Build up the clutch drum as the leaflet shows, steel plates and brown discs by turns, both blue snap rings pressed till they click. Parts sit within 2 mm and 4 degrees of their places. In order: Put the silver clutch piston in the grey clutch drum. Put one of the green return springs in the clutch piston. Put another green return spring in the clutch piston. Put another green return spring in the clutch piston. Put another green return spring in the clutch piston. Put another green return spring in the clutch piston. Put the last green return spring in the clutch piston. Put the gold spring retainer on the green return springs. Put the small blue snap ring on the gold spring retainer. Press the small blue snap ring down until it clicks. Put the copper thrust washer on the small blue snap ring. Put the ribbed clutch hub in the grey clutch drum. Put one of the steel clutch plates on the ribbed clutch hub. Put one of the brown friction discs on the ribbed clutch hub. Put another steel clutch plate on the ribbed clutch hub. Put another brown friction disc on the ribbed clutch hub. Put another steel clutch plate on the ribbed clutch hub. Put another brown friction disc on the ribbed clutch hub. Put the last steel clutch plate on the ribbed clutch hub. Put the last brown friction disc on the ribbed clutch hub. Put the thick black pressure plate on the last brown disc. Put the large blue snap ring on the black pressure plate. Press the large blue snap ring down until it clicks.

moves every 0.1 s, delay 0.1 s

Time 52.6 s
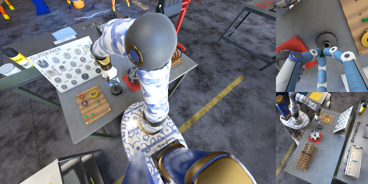C562 R461633340506600496409507542006t500490646i510506646m490506646e506529291

R550491538500500497500
R550491538499500497500
R549492537499500497500
R546498535500500497500
R541505531500500497500
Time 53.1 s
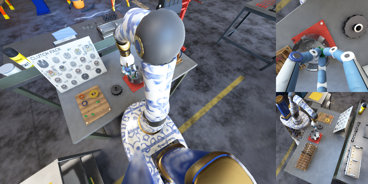C562 R488628359510599494410511542006t500490646i510506646m490506646e510529295

R530518523m509493495
R519529515
R509532507
R503529503
R500517501
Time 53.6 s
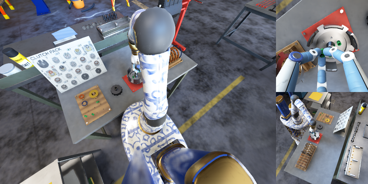C563 R502638370512599493410514541006t500490646i510506646m490506646e508532306

R500506500
hold
hold
R500509499
R500518498
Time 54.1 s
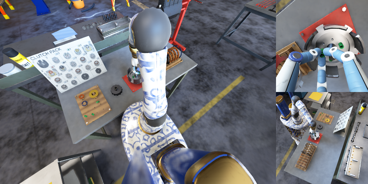C562 R502643370512599494410514541006t500490646i510506646m490506646e507533308

R500520499
R500516499
R500513499
R500509500
R500505500e495502502
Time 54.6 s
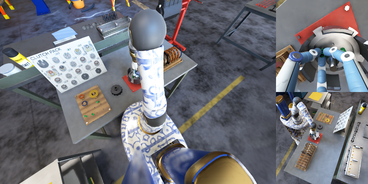C562 R502651369513599494410514541006t500490646i510506646m490506646e505535312

hold
hold
hold
Rt500506497i493497496m507495496
Rt500502499i497499499m503498499
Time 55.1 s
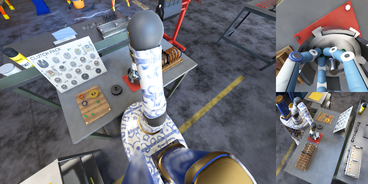C562 R502653369512599494410514541006t500490646i510506646m490506646e504536313

Rt500499500i501500500m499500500
Rt500499500i501500500m499501500
Rt500498500i502501500m498501500
hold
hold
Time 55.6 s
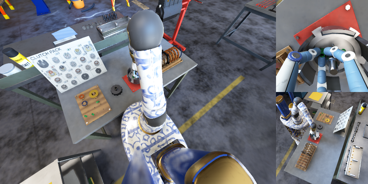C562 R502653369512599494410514541010t500488647i512507646m488507647e504536313

Rt500498500
R500497500
R500484500t500498500
R500469500
R501458499m500501500
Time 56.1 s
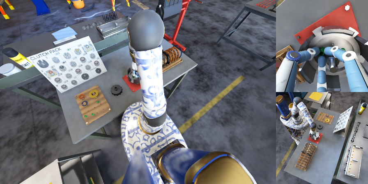C563 R502650369512599494410514541013t500485647i513507646m487507647e505535311

R499454498i501501500
R492454492499497500500
R484459484499494500500
R471476474500490501500
R461494464500486502500
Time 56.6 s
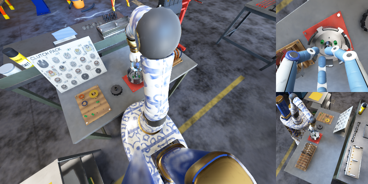C563 R499627366512599494408514538015t500485647i513508646m487508647e510530298

R455508459499484502500
R455515459499484502500
R455518459499484502500
R454519458499484503500
R454518458499484503500
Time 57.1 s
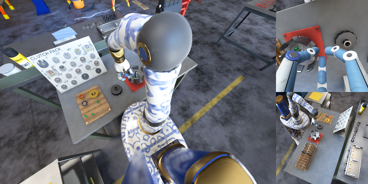C563 R476630346510599498401511511015t500485647i514508646m487508647e511528289

R454518458499484503500
R454519458499484503500
R454519458499483503500
R454518459499483503500
R453518459499484504500
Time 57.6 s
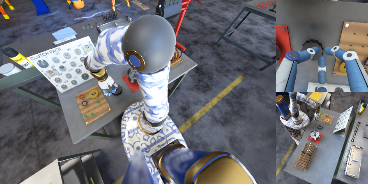C562 R452640324507600500402507481015t500485647i514508646m487508647e503529289

R453519458499484504500
R454518458499484503500
R455518460499484503500
R457518462499485503500
R467520471500489503500
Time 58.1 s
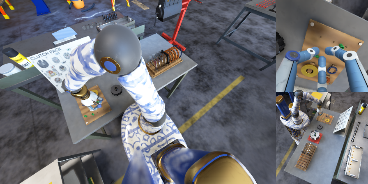C562 R428650302503600500412503453015t500485647i514508646m487508647e488534291

R479521481500493502500
R490514491
R496505498499499501500
hold
R500500500
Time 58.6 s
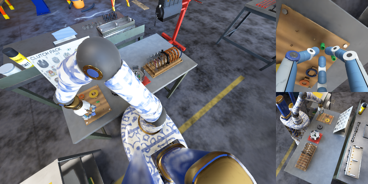C562 R417658293501600500418501443015t500485647i514508646m487508647e478539292

R500502500t500497500i502501500m497501500
R500508500
R500515500500499501500
R500518499
R500515500e491506498
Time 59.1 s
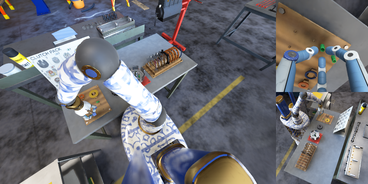C562 R417661293500600500418500443020t500482647i515509646m485509647e476540293

R500509500
R500503500
hold
hold
Rt500503500i498499500m503499500
Rt500505500i496498500m505497500
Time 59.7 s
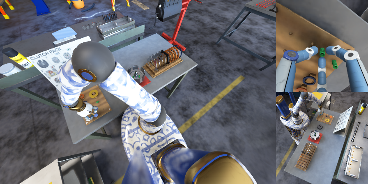C562 R417665293500600500418500442020t500482647i515509646m484509647e473542292

Rt500505500
Rt500505500i496497500m505497500
Rt500505500i496497500m505497500
Rt500505500i496497500m505497500
Rt500502499i496498498m504498498
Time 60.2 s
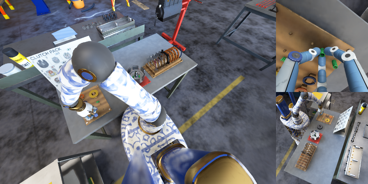C562 R417665293500600500418500442009t500488647i511507647m489506647e473542292

Rt500505496i492496495m508495494
Rt500509494i488493492m512493491
Ri490494493m511494493
R500499500t500508496i491494494
R500496500m511495494
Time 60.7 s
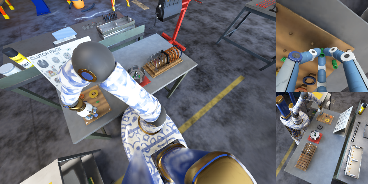C562 R417665293500600500418500442006t500489646i510506646m490505646e473542292

R500492500
R500485500
R501478500
R501472501
R503467503
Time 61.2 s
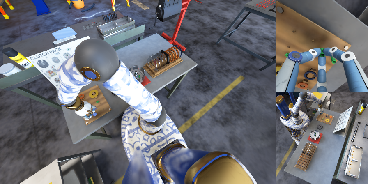C562 R417659292499600500418499442006t500489646i510506646m491505646e477539291

R508465509
R515465516501500500500
R525473528501500501500
R534481538501500502500
R539487544
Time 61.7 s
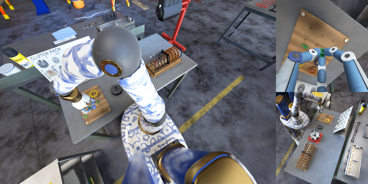C562 R423642300498600501418499442006t500489646i510506646m491505646e491532289

R540490545501500501500
R540491545501500501500
R540490546501500502500
R540490546502500502500
R540490546502500501500
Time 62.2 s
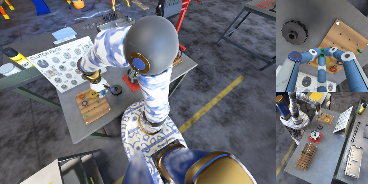C562 R444636323494600501418496442006t500489646i510506646m491505646e507528287

R540490546502500501500
R541490546501500501500
R540490546501500501500
R540490546502500502500
R540491546
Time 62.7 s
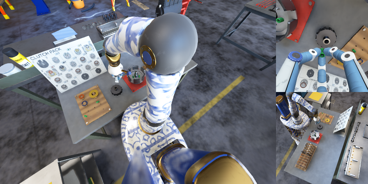C562 R466631348491600503419494442006t500489646i510506646m491505646e513527287

R539492545501500501500
R537498543502500501500
R533506538502501501500
R524518528501501501500
R514528518
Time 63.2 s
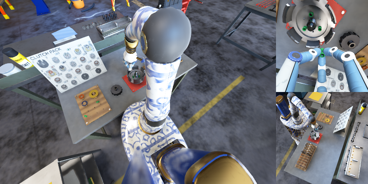C562 R486629371488599505419493442006t500489646i510506646m491505646e513529297

R506531508501500500500i492493495m511495494
R502528502
R500517500
R500506500
hold
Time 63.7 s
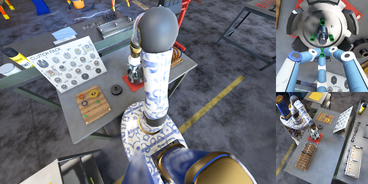C563 R490642375487599506419493442006t500489646i510506646m491505646e511532306

hold
R500512500
R500524500
R500525500
R500518500
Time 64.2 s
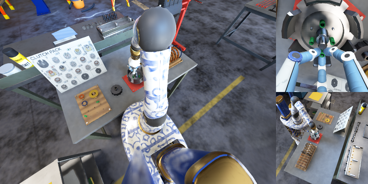C562 R490648375487599506419493442006t500489646i510506646m491505646e510533309

R500509499
hold
hold
Rt500504498i496497498m506497497
Rt500501500i500500501m501500500
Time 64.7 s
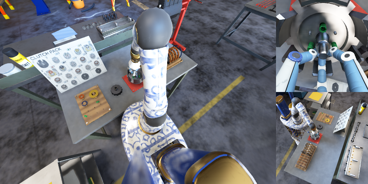C562 R490652375487599506419493442006t500489646i510506646m491505646e509535312

Rt500499500i501500500m499501500
Rt500499500i502501500m499501500
Rt500498499m499501499
Ri502501500
Ri503501500
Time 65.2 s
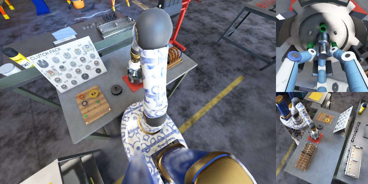C562 R490652375487599506419493442010t500486646i510506646m489506647e509535312

hold
R500492500i504502501
R500477500
R500464499
R500457499i500500501m499501500
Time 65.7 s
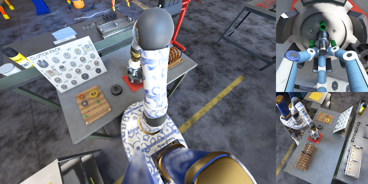C563 R490646375487599506419493442013t500486646i514508646m488507646e511532307

R497455497t500499501
R492455491m499501501
R482465481499500499500
R470481470
R461497463499500498500
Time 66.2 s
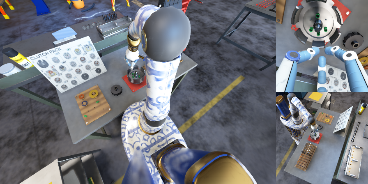C562 R486626371488599506418493443015t500485647i513508647m487508647e513529296

R459509459498500498500
R458515458498500498500
R458517458
R458517457499500499500
R458517458498500498500
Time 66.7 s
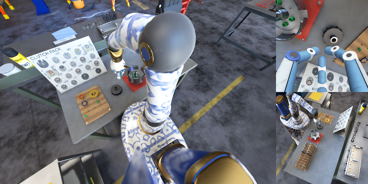C562 R465630350491599505418495443015t500485647i513508647m487508647e512528288

R458516458
R457516458499500499500
R458516458499500499500
R457517458498500499500
R457516458498500499500e469508504
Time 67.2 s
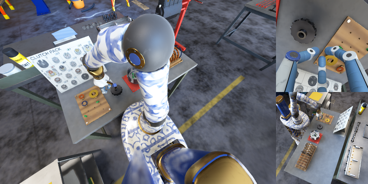C562 R442639327495600503418498443015t500485647i513508647m487508647e503529290

R458516458499500499500
R458516457499500499500
R458516458498500499500
R458516459498500499500
R459515461499500499500
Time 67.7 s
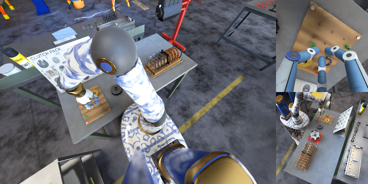C562 R420648304498600501418499443015t500485647i513508647m487508647e485535292

R467516467499500499500
R477520477
R487517488
R495508496
hold
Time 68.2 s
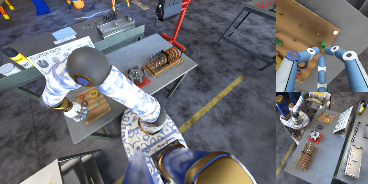C562 R405657289500600500418501443015t500485647i513508647m487508647e470544290

hold
hold
R500508500t500498500i502501500m498501500
R501516500499500500500t500497500m497501500
R501518501i502501500
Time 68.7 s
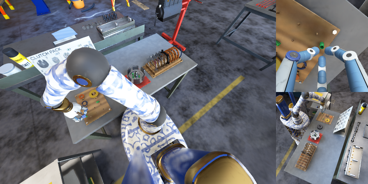C562 R404659289500600500418500443015t500484647i514508647m487508647e469545290

R501515501
R501509500
hold
R500500500
hold
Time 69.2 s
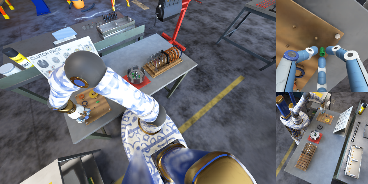C562 R405665289500600499418500443020t500482647i515509647m484509647e466547291

Rt500503500i497499500m503498500
Rt500505500i496497500m505497500
Rt500505500i495497500m505497500
Rt500505500i495497500m506497500
Rt500505500i495497500m506497500
Rt500501499i499499499m502499499
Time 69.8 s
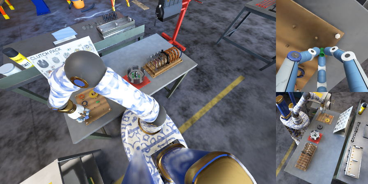C562 R405665289500600499418500443010t500487647i511506647m489506647e466547291

Rt500504498i495497497m506497496
Rt500507496i490495494m510495493
Rt500509496i488493493m512493493
R500496500t500509495
R500491500
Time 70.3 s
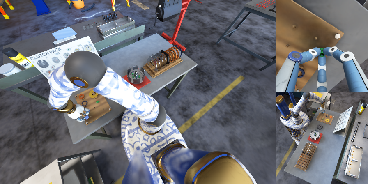C562 R405665289500600499418500443006t500488647i510505647m491505647e466547291

R501484500t500508496
R501477500
R501470501
R503465503
R511464510501500499500
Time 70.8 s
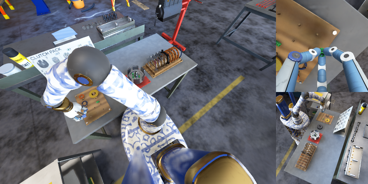C562 R405656289500600499418499443006t500488646i510505647m491505647e471543290

R521466518
R532475529501500499500
R541484537501500498500
R545489541
R546491542501500497500
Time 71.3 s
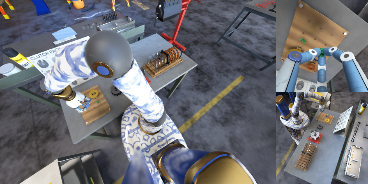C562 R418640301501600501418501443006t500488646i510505647m491505647e486534290

R547492542
R547492543502500497500
R547492543
R547492543502500498500
R547492543502500498500
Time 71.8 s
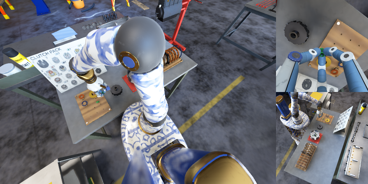C562 R442636323504600502418504443006t500488646i510505647m491505647e502529290

R547492543502500497500
R547492543
R547491543501500497500
R547491543502500497500
R546491543
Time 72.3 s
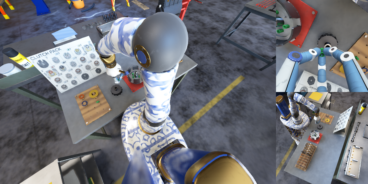C562 R468631346507600504418508443006t500488646i510505647m491505647e510528289

R546492543502500498500
R546493543502500498500
R544498540502500498500
R540505537502500498500
R529518528
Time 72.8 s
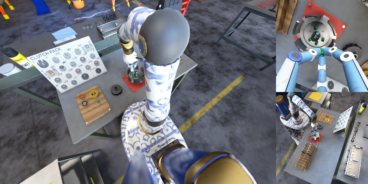C562 R492627368509599506418511443006t500488646i510505647m491505647e512529295

R518529518
R509533508
R503530503501500499500
R500518501
hold
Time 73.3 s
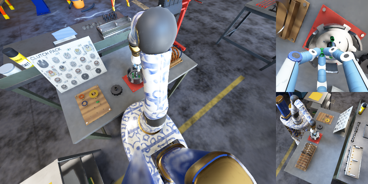C562 R501641376511599507419513443006t500488646i510505647m491505647e509532306

hold
hold
R500500500
R500501500
R500509499
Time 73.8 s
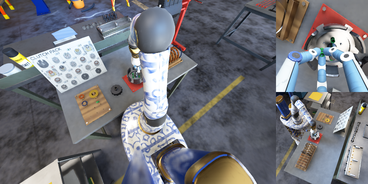C562 R501642376511599508419514443006t500488646i510505647m491505647e509532306

R500517499e493505508
R501519499
R501517499
R501513500
R500510500
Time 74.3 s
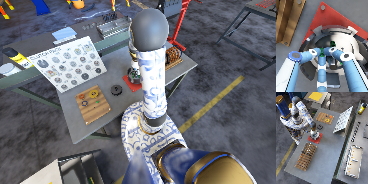C562 R502650376511599508419514443006t500488646i510505647m491505647e507534310

hold
Rm509494494
R500501500
hold
Rt500506497i491496495m507496496
Rt500502499i497498499m503499499
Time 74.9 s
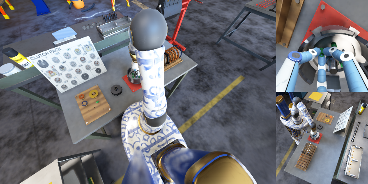C562 R502652376511599508419514443006t500488646i510505646m491504646e506535312

Rt500499500i501500500m499500500
Rt500499500i501501500m499501500
Rt500499500i502501500m498501500
Rt500498499i503502500m497502500
hold
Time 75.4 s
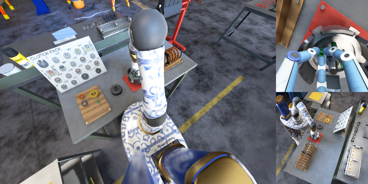C562 R502652376511599508419514443008t500485647i511505646m490504646e506535311

Ri503503501m497503501
R500498500m496503501
R500485500i504503502m496503502
R500469500t500501500
R500458499i501501500
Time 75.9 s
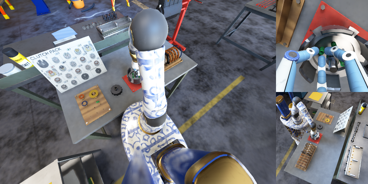C563 R502650376511599508419514443014t500484646i513507647m487507646e507534310

R498454498i499500500
R490455493500501498500
R481459486501502496500
R467477476502503494500
R456497468503504493500
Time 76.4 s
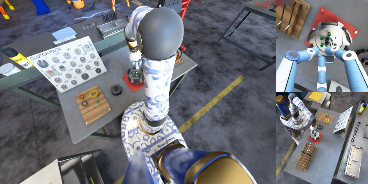C562 R497627373514599509418516445015t500485646i514508647m486507647e511529297

R450512465503505492500
R449517464504505492500
R449520464504504492500
R449521464503504493500
R449521464503505493500
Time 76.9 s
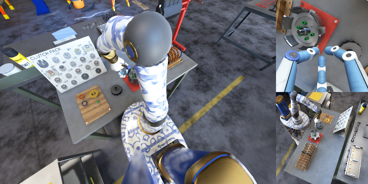C562 R472631355528595515418532453015t500485646i513508647m486507647e503530295

R449521464503505492500
R449520464504505492500e453519502
R449520464504505493500
R450520464504504493500
R450521464503504493500
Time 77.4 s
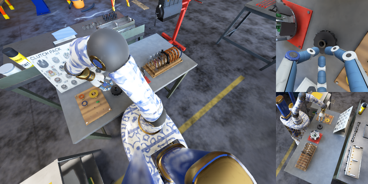C562 R445642336543588518420547463015t500485646i513508647m486507647e480539297

R451520465503504493500
R454520467503504493500
R465522475502503495500
R478522485501502497500
R490514493
